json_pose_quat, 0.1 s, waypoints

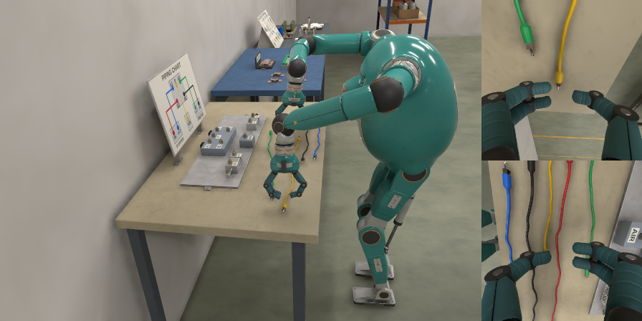R 406 91 944, 12 9 -99, 98 15 13, 28, tips 0 -23 130, 12 22 131, -12 22 131. L 378 550 896, -2 21 -98, -100 -4 1, 28, tips 0 23 129, 12 -22 131, -12 -22 131. Base. Camera 247 1587 1604, 22 -85 -48, -98 -21 -8
{"right": {"position": [0.406, 0.091, 0.944], "rotation": [0.016, 0.649, 0.757, 0.074], "gripper": 0.028, "thumb": [0.000, -0.023, 0.130], "index": [0.012, 0.022, 0.131], "middle": [-0.012, 0.022, 0.131]}, "left": {"position": [0.378, 0.550, 0.896], "rotation": [0.070, -0.718, 0.688, 0.080], "gripper": 0.028, "thumb": [0.000, 0.023, 0.129], "index": [0.012, -0.022, 0.131], "middle": [-0.012, -0.022, 0.131]}, "base": [0.000, 0.000, 0.000]}

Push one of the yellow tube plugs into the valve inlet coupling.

{"right": {"position": [0.398, 0.076, 0.927], "rotation": [0.030, 0.666, 0.745, 0.032], "thumb": [0.000, -0.024, 0.130], "index": [0.012, 0.023, 0.130], "middle": [-0.012, 0.023, 0.130]}, "left": {"position": [0.379, 0.551, 0.896], "rotation": [0.074, -0.716, 0.690, 0.078], "thumb": [0.000, 0.024, 0.130]}, "base": [-0.001, 0.000, 0.000]}
